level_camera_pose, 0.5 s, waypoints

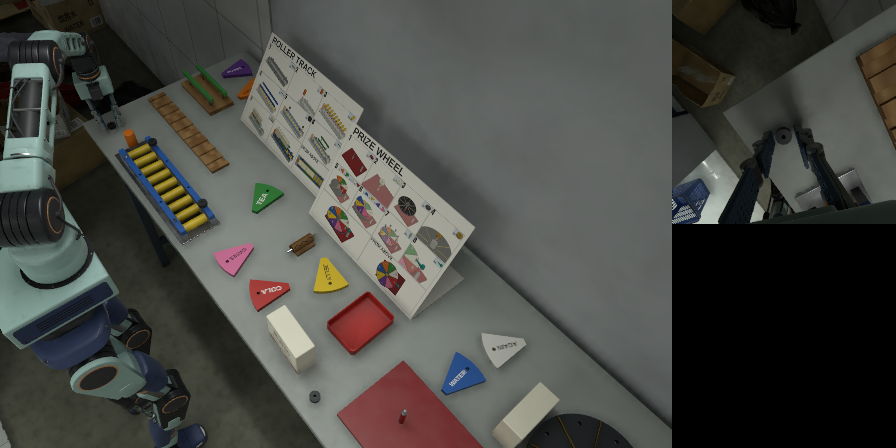R -696 1195 1275, 0 100 0, 92 0 39, 34. Base. Camera 1223, 1 80 59, 100 -1 0
R326799569500600500592500539034 B500500500

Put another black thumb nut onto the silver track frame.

R326800569500600500592500539016
